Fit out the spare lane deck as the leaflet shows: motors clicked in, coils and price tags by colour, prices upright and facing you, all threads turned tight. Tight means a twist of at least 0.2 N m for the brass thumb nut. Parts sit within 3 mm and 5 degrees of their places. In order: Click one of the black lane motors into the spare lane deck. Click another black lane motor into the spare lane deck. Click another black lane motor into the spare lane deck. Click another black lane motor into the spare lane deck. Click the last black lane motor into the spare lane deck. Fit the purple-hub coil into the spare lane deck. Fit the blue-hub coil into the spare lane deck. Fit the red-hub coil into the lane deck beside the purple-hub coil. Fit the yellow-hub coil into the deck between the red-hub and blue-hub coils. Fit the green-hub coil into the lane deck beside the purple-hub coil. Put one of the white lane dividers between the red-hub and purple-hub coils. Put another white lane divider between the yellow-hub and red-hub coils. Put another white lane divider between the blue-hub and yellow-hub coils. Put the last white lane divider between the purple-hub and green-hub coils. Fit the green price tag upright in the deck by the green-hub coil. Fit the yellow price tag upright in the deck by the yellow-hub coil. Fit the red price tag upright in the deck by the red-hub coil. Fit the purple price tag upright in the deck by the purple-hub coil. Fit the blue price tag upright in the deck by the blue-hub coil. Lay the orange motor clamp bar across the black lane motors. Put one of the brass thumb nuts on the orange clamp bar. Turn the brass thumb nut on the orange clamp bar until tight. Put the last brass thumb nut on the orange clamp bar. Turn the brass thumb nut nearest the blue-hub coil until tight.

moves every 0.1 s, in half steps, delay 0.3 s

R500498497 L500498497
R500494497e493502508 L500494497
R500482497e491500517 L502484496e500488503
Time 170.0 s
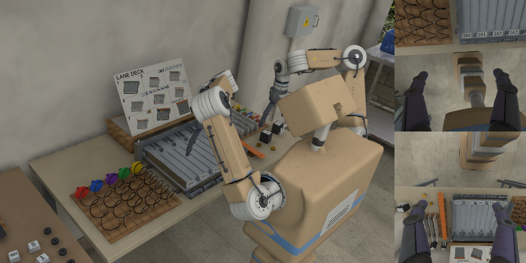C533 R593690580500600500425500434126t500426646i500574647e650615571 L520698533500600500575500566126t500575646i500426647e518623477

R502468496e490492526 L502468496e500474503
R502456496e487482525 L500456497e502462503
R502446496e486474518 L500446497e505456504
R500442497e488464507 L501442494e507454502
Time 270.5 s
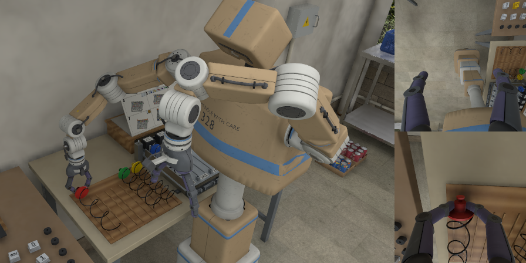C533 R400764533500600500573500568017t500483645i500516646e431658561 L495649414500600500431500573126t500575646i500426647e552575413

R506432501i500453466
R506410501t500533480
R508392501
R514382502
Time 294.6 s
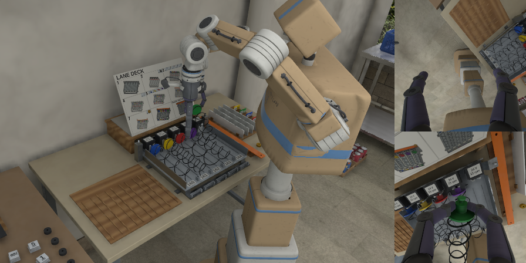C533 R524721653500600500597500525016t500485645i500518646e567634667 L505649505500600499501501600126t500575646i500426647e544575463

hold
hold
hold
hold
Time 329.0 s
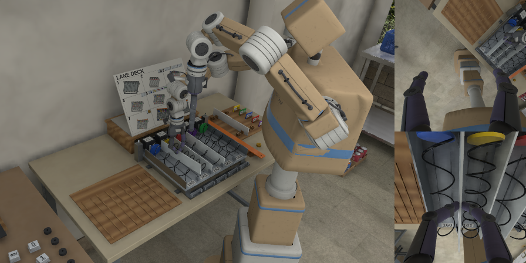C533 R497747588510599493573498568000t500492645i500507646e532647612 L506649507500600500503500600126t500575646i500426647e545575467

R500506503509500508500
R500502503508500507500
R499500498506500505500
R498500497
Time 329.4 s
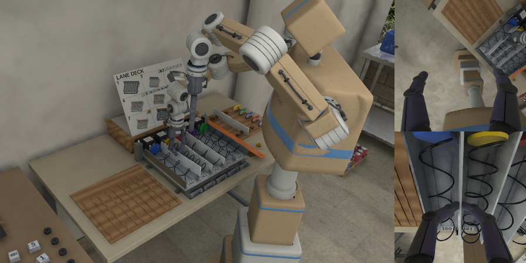C533 R496749589506600497573498568000t500493645i500507646e533648611 L506649507500600500503500600126t500575646i500426647e545575467

hold
hold
R505496504
R508496507
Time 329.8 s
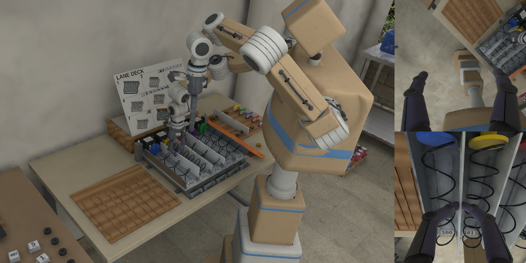C533 R495750588504600499573498568000t500493645i500507646e533649609 L506649507500600500503500600126t500575646i500426647e545575467

R509498505
R507500502501500502500
R506504498502500503500
R506506495
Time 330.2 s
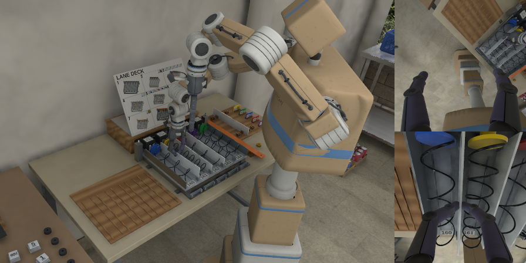C533 R496750588504600499573498568000t500492645i500507646e533649610 L506649507500600500503500600126t500575646i500426647e545575467

R508506497
hold
hold
R504496499
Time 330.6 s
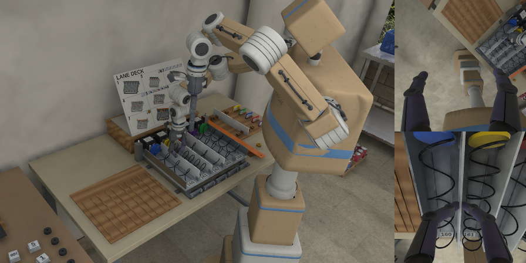C533 R496752588503600500573498568000t500492645i500507646e533650610 L506649507500600500503500600126t500575646i500426647e545575467

hold
Rt500511494i500482491
R504498499t500504498i500494497
Rt500499500i500501500
Rt500497500i500503500
R504496499t500495500i500505500
Rt500488500i500511500
R504490499t500491501
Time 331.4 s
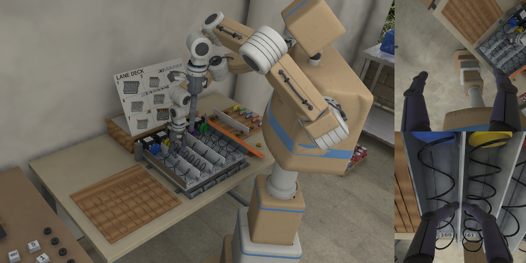C533 R496752588503600500573498568003t500490645i500509647e533650610 L506649507500600500503500600126t500575646i500426647e545575467

R504472499i500507500
R506450501
R514426502
R530408502
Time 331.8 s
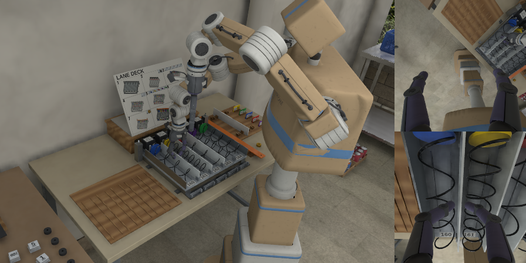C533 R496750588503600500573498568022t500480646i500519647e533649611 L506649507500600500503500600126t500575646i500426647e545575467

R555400506501500502500
R573400509501500504500e512440574
R569418510e512440554
R553440507e506446531
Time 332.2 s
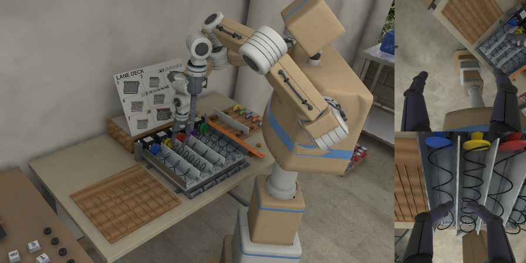C533 R502733588501600500573499568023t500480646i500519647e533638623 L506649507500600500503500600126t500575646i500426647e545575467

R530472502
R513488500
hold
R503498498500500500500
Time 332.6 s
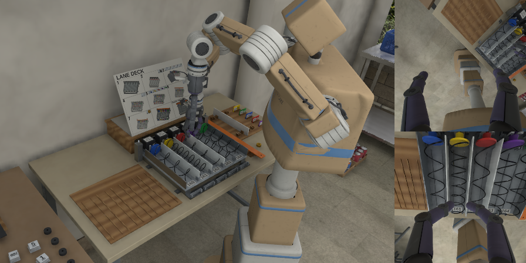C533 R512721590500600500573500568023t500480646i500519647e535628632 L506649507500600500503500600126t500575646i500426647e545576467

hold
hold
hold
hold
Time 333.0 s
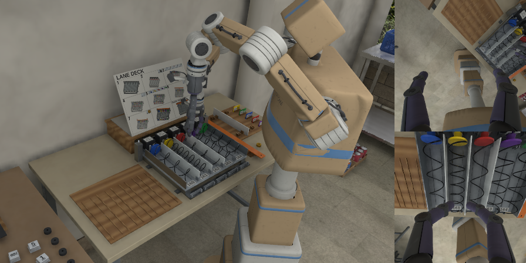C533 R512721590500600500573500568023t500480646i500519647e535628632 L506649507500600500503500600126t500575646i500426647e545575467

hold
R502498496
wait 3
B499498500
B496493500
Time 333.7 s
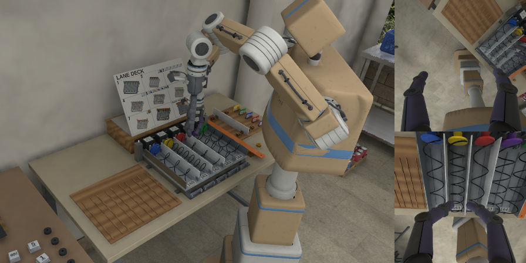C533 R512721590500600500573500568023t500480646i500519647e535628632 L506649507500600500503500600126t500575646i500426647e545575467

B491484500
B486476500
B482468499
R505498506 B478461499
B476457499
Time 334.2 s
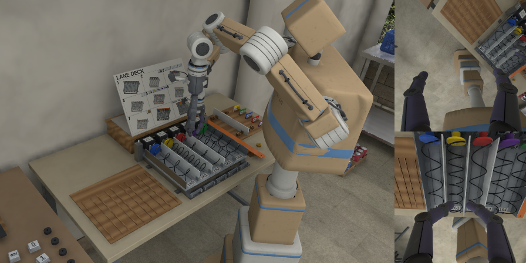C533 R514721593500600500573500568023t500480646i500519647e538628638 L508649510500600500503500600126t500575646i500426647e548575473

B473453499
B472450499
B471449500
B472450500
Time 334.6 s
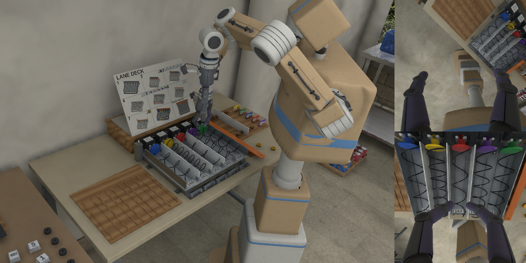C533 R526721613500600500574500568023t500480646i500519647e549628655 L519649530500600500503500600126t500575646i500426647e558575490

B474454499
B477458499
B479463499
B484471499
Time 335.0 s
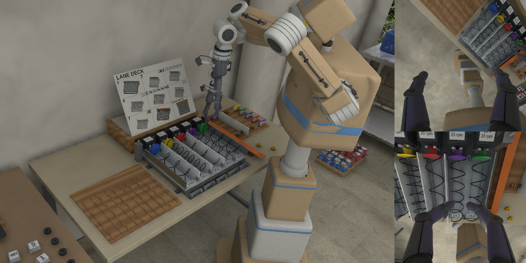C533 R537721631500600500574500568023t500480646i500519647e561628674 L530649548500600499503501600126t500575646i500426647e570575510

B487478499
B492487500
hold
hold
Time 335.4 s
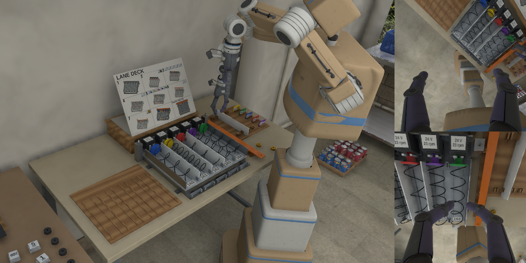C533 R545721645500600500574500568023t500480646i500519647e568628687 L538649562500600499504501600126t500575646i500426647e578575522

hold
hold
hold
hold
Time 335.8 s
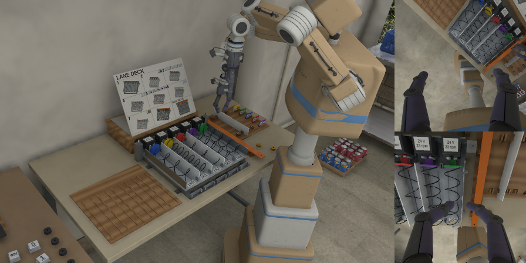C533 R546721646500600500574500568023t500480646i500519647e569628688 L539649563500600500504500600126t500575646i500426647e579575523

hold
hold
hold
hold
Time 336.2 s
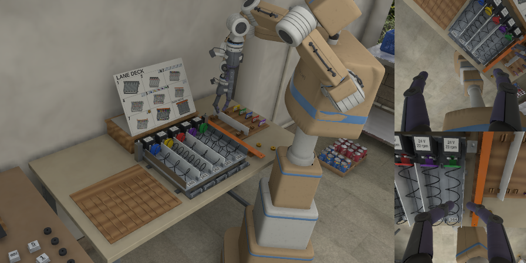C533 R547721647500600500574500568023t500480646i500519647e570628689 L540649564500600500504500600126t500575646i500426647e579575524

R512508516
R524522534
R539540561
R549552576
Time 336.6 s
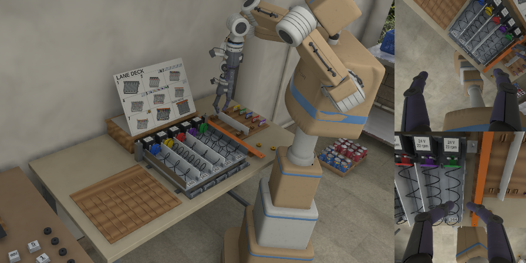C533 R546721646500600500574500568023t500480646i500519647e570629689 L539649564500600500504500600126t500575646i500426647e579575524

R557560587
R558560584
R562562584500498500500
R561560579
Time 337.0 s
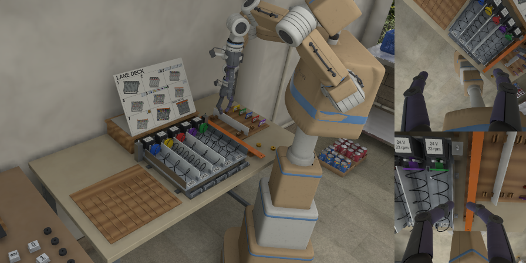C533 R556732662500600500574500568023t500480646i500519647e578634702 L540649564500600500504500600126t500575646i500426647e579575524

R561560576
R558556569
R544548550
R529538528
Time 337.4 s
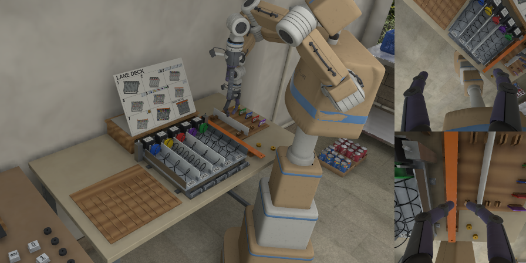C533 R567744677500600500573500568023t500480646i500519647e591641714 L540649564500600500504500600126t500575646i500426647e579575523

R513520510
hold
hold
hold
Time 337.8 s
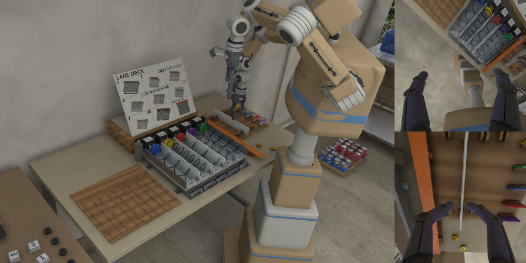C533 R574754686500600500573500568023t500480646i500520647e597644717 L540649564500600500504500600126t500575646i500426647e579575523

R503496498
hold
R503504498t500506500i500495500
R504518495
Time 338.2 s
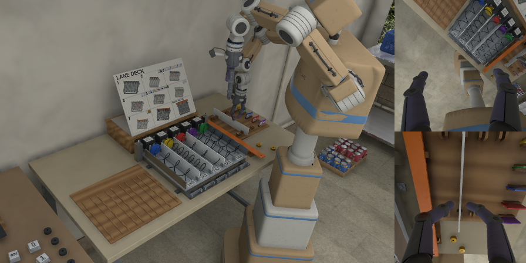C533 R575754686500600500573500568023t500480646i500520647e597644717 L540649564500600500504500600126t500575646i500426647e579575524

R504528495t500506500i500495500
R502526496t500506500i500495500e486514485
R502516499t500506500i500495500
R502504499t500506500i500495500
